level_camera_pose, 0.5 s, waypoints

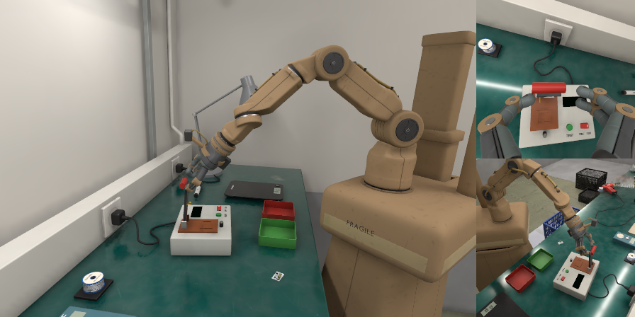R -120 250 703, -64 76 14, -4 -21 98, 52, tips 0 -34 110, 10 33 111, -10 33 111. Camera 422, 1 25 97, 100 -3 0
R470563426436576514496479598052t500500500i500500500m500500500

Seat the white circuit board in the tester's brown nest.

R462563425431571513496479598052t500500501
